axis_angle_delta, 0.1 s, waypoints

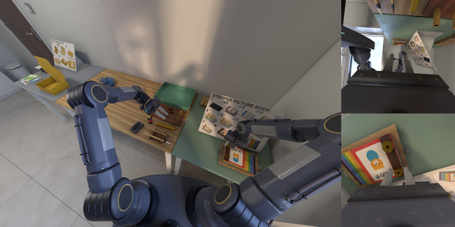R 385 -350 821, 0 0 -100, 58 82 0, 31. L 494 73 964, -32 -80 -50, 93 -38 0, 24. Base. Head 4 50. Camera 50 5 1518, 64 5 -77, 7 -100 0

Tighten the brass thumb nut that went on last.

right position: 0.0 0.0 0.0; rotation: 0.00 0.00 1.00 20.9; gripper: 0.0
left position: 0.0 0.1 0.0; rotation: -0.67 -0.59 0.44 0.2
base: -0.1 0.0 0.0
